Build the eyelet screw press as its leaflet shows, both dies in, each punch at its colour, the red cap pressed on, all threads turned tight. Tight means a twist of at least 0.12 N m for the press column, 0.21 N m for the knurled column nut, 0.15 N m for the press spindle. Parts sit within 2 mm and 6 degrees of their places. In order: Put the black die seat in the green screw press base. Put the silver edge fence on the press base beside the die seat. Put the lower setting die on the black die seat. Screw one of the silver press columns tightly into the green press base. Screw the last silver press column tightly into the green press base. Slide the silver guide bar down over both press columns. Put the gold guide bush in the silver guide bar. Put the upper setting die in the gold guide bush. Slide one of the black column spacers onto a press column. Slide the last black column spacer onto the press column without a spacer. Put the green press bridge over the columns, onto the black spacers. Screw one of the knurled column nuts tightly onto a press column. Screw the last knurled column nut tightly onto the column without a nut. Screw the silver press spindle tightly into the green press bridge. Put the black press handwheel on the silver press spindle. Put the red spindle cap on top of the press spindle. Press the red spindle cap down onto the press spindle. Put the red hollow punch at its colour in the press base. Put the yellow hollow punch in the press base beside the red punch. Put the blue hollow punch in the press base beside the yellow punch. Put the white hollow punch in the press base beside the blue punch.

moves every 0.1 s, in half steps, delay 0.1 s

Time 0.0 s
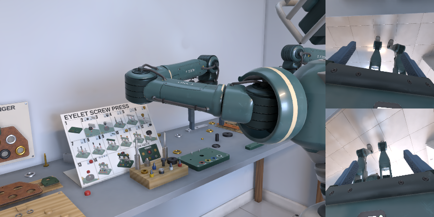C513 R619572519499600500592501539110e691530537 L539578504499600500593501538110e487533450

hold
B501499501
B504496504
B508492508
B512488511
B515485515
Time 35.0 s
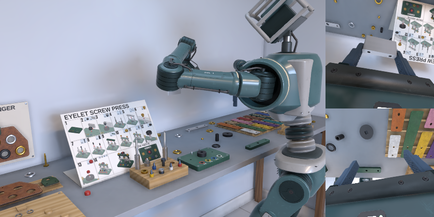C513 R610593661500600500560500580110e684543666 L513557590472589536419498441076e508533502

B499493503
hold
B500499501
hold
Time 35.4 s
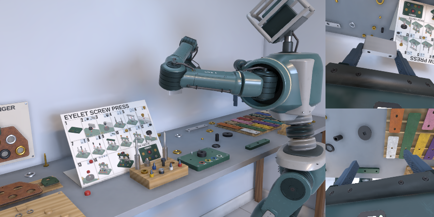C513 R610593662500600500559500580110e685543667 L514557590472589536419498441076e510533502

hold
hold
hold
hold
L506516499
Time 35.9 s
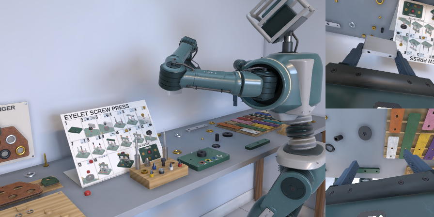C513 R610593662500600500559500580110e685543668 L514557590472589536419498441076e510533502

L514536496
L519554493
L524566490
L529580489
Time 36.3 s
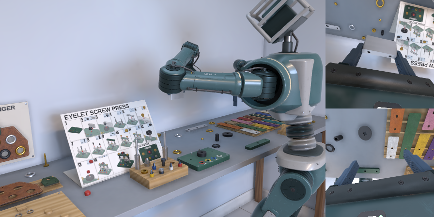C513 R610593662500600500559500580110e685543668 L517566589472589536420498441076e509538501

L531586490499498498500
L533588489
L533590489
L533588489502498499500
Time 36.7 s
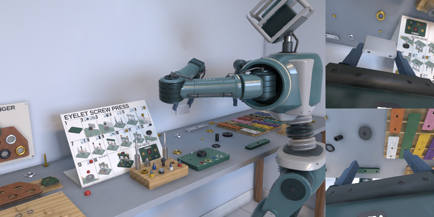C513 R610593662500600500559500580110e685543668 L524585587472589535420498440076e509547499

L533586489e504538500
L532586487e506536501
L531584490499500498500
L530578491
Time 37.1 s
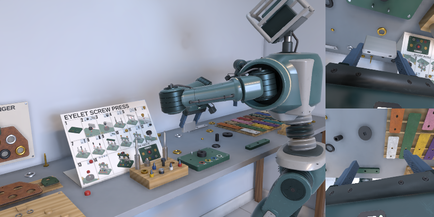C513 R610593662500600500559500580110e685543668 L531607585472589535421499439076e510557499

L525568491
L521556492
L516542495500498500500
L508522497
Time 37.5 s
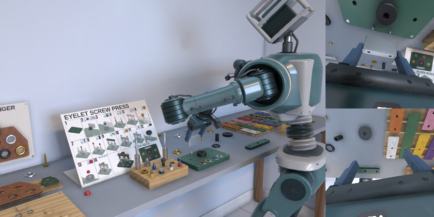C513 R610593662500600500559500580110e685543668 L536619583472589535421499439076e512564500

L503508498500500500500
hold
hold
hold
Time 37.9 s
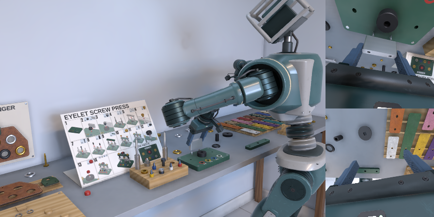C513 R610593662500600500559500580110e685543668 L536621583471589535421499439076e512565500

L497504499
L497508499
L499510498500498500500
L499510498
L500510500
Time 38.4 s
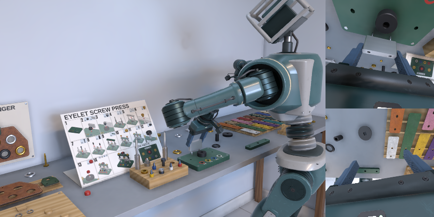C513 R610593662500600500559500580110e685543668 L536623583471589535422499438076e513566500

L500510500
L500510500
L500512500
L500512500
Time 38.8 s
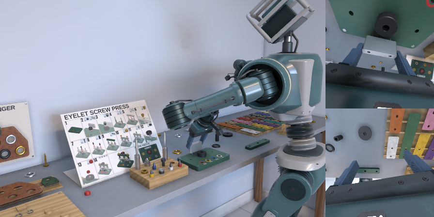C513 R610593662500600500559500580110e685543668 L536625583471589535422499438076e513567499

L499510498e500496504
L499510498e500496504
Le501500502
hold
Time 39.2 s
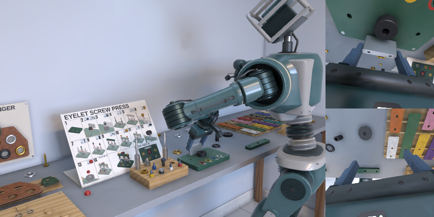C513 R610593662500600500559500580110e685543668 L536627583471589535422499438076e513567500

hold
L499504498500500500510
L499502498
hold
L501498502
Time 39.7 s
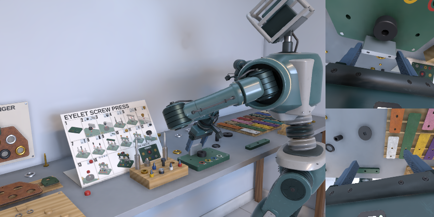C513 R610593662500600500559500580110e685543668 L536628582471589535422498438086e513567500

L501488502
L500468500
L495448492499502498500
L486436478495504496500
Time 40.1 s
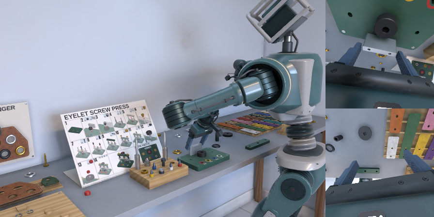C513 R610593662500600500559500580110e685543668 L536623582471589535421499438086e512564499

L471444457491506494500
L456468433488508491500
L447484418486510490500
L443492413486510490500
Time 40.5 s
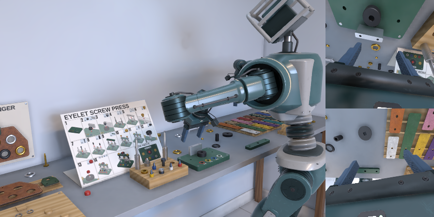C513 R610593662500600500559500580110e685543668 L528613571478593529418499442086e513555482

L442496411484510489500
L443498413482512490500
L443502415482512490500
L441504412482512490500
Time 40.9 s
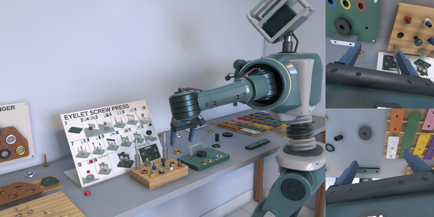C513 R610593662500600500559500580110e685543668 L516612551488597519414499450086e520550464

L442506411483512492500
L442506411483510492500
L445512416484510493500
L450522427487508494500
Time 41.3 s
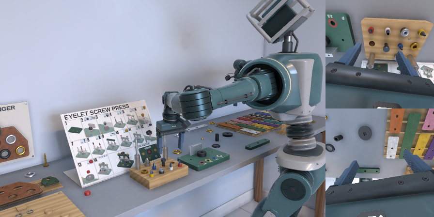C513 R610593662500600500559500580110e685543668 L502614530497600506409500458086e526547455

L465532447488506496500
L481542469492504498500e497498502
L493538488
L496518498498502501500
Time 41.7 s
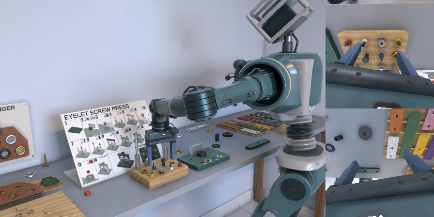C513 R610593662500600500559500580110e685543668 L497621522500600501408500461086e527547455

hold
L501500502500500500500
hold
L500500500500500500460
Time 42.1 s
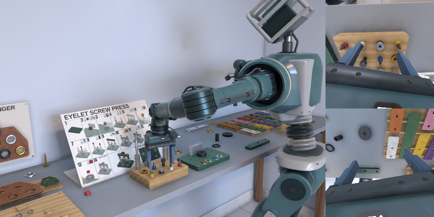C513 R610593662500600500559500580110e685543668 L497622522500600500408500461086e526547455

L499500498500500500460
L499500498500500500460
L500500500500500500463
hold
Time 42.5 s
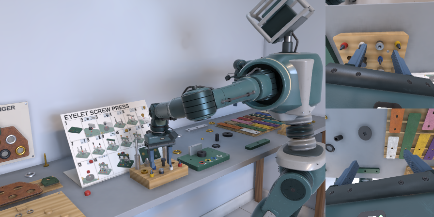C513 R610593662500600500559500580110e685543668 L497622521500600500408500461048e527547455

hold
hold
hold
L500504500
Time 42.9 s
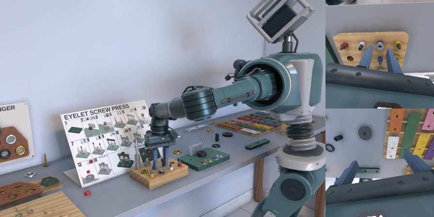C513 R610593662500600500559500580110e685543668 L497622522500600500408500461034e527547455

L502516496
L503526493499500503500
L501532497
L500528500
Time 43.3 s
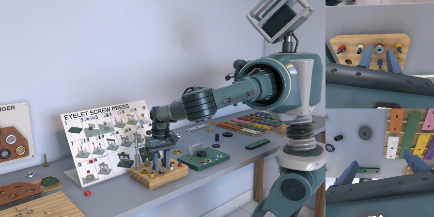C513 R610593662500600500559500580110e685543668 L497628521499600500408499461034e526549455

L500516500
hold
hold
L500498500500500500467
hold
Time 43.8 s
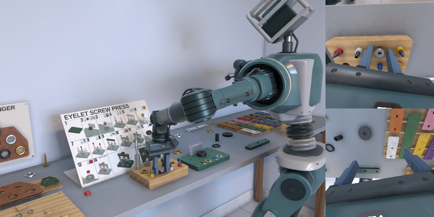C513 R610593662500600500559500580110e685543668 L497629521499600500408499461034e526549456

L500500500
hold
L500498500
L500484500
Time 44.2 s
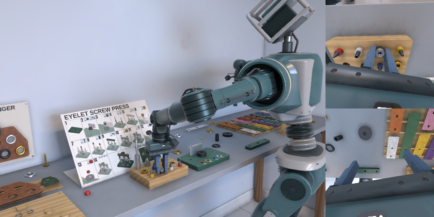C513 R610593662500600500559500580110e685543668 L497629521499600500408499461021e526549456

L501466502
L509450511
L519440523
L539450544
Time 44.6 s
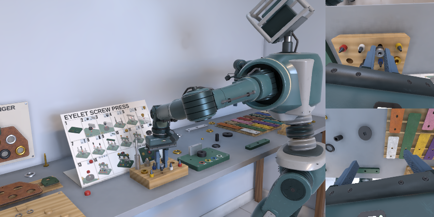C513 R610593662500600500559500580110e685543668 L499621522499600500408499461021e527547455

L555470562
L562488570
L564496573
L566504572
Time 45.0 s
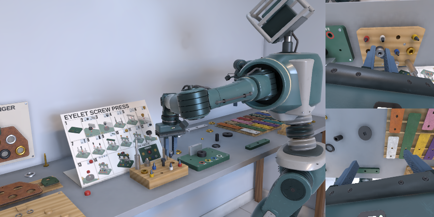C513 R610593662500600500559500580110e685543668 L512615538498600500408498461021e520549464

L566510572e465512569
L566514572e467514579
L562514572e472520583
L563516571499500498500e476522586
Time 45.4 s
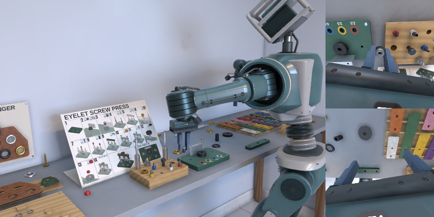C513 R610593662500600500559500580110e685543668 L525617552498600500408498461021e513553481

L561518568e482522589
L555520562e490522582
L548518555e496520573
L540514546
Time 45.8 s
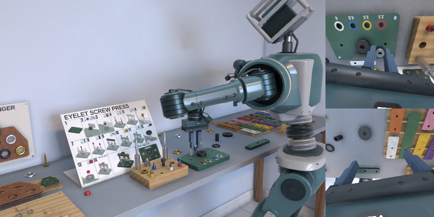C513 R610593662500600500559500580110e685543668 L537621567499600499408498461021e511557500

L532512537
L520508521
hold
hold
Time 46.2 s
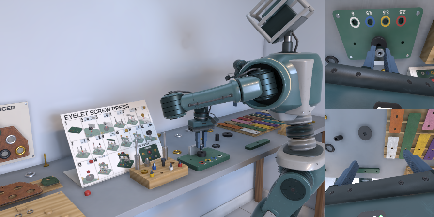C513 R610593662500600500559500580110e685543668 L543624574499600499408499461021e511560507

hold
hold
L500504500
L502508499
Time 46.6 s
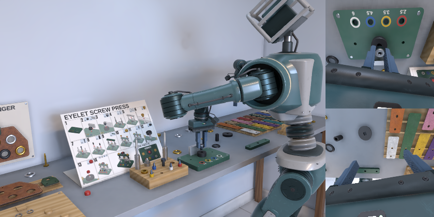C513 R610593662500600500559500580110e685543668 L543624573499600500408499461021e511560506

L503510501502500499500
L503510501
L502512499
L499512498
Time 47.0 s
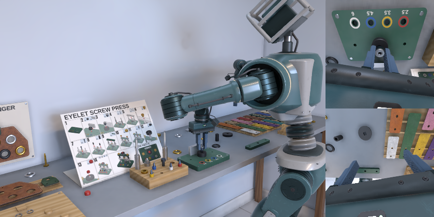C513 R610593662500600500559500580110e685543668 L544626573499600500408499461021e511561506

L500510500
L500510500
L500510500
hold
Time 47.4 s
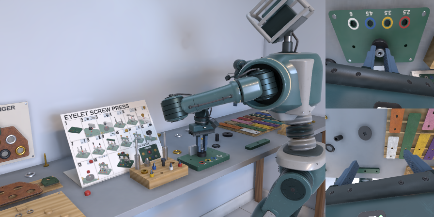C513 R610593662500600500559500580110e685543668 L544629573499600500408499461021e512562506

L500502500
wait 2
L500502500500500500512
hold
L498500501
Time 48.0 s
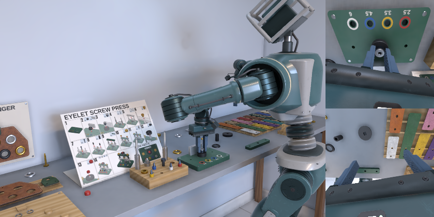C513 R610593662500600500559500580110e685543668 L544629573499600500408499461033e512562506

hold
L500494500
L500474500
L493452497500496500500
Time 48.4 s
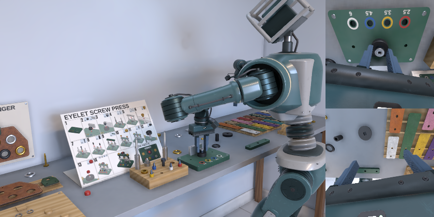C513 R610593662500600500559500580110e685543668 L543625573499600500408499461033e511561506

L478436488500486500500
L463430478500478500500
L442432468500472500500
L428440460499468498500
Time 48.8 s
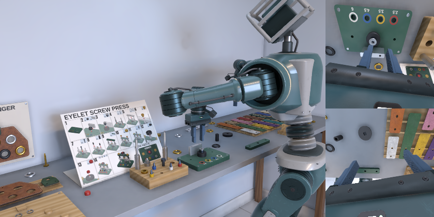C513 R610593662500600500559500580110e685543668 L535612569499600501415499447033e510554498

L423446459499466498500
L424448458500464500500
L424450458498464501500e509470447
L425452459498464501500e510470451
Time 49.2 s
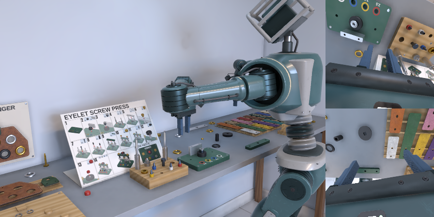C513 R610593662500600500559500580110e685543668 L519600559499600500432500427033e512547484

L425458459500466500500
L421466457499466498500
L418478455500464500500
L414490452500464500500
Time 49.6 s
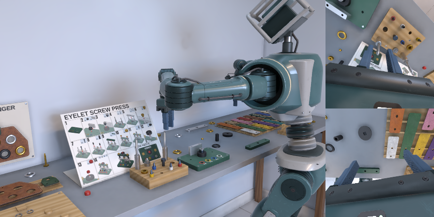C513 R610593662500600500559500580110e685543668 L502592550500600500454500411033e514544475

L408500451500464500500
L408504451498466501500
L417506453498472501500
L427506458500476500500
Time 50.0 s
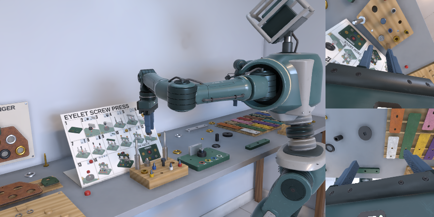C513 R610593662500600500559500580110e685543668 L480593537501600500480500402033e516544472

L439504467501482502500
L455504476499488503500
L475502487
L493500497500498500500
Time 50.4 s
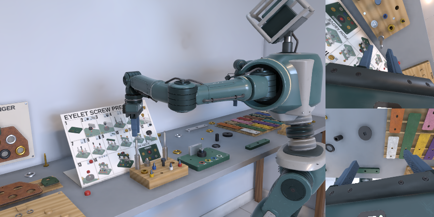C513 R610593662500600500559500580110e685543668 L472594533500600500487500401033e516545472

hold
hold
L506514499499500503500
L511530495
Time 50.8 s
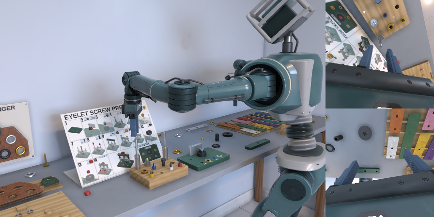C513 R610593662500600500559500580110e685543668 L473595533500600500488500401033e516545471

L508540495
L502544499
L499552498e500504500
L500560500e499508503
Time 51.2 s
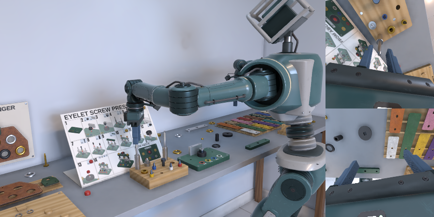C513 R610593662500600500559500580110e685543668 L474605532499600500488500401033e517547470

L500556500
L500552500
L500538500
L500528500
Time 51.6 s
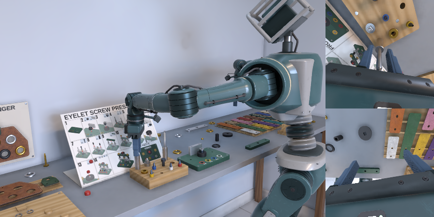C513 R610593662500600500559500580110e685543668 L474616532499600500488500401033e517550471

L500516500
hold
hold
hold
L500500500500500500467
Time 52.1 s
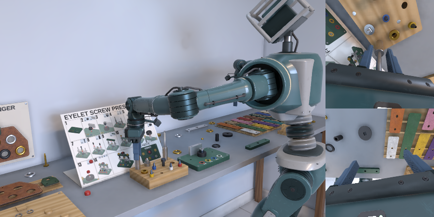C513 R610593662500600500559500580110e685543668 L474618532499600500488500401032e517551471

hold
hold
hold
L500490500
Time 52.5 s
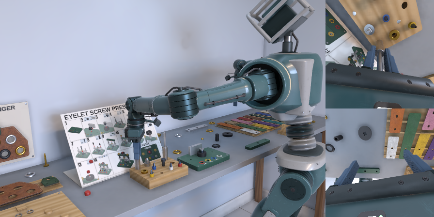C513 R610593662500600500559500580110e685543668 L474618532499600500488500401022e517551471

L500474500
L510456501500496500500
L526442505500488500500
L550446509500480500500
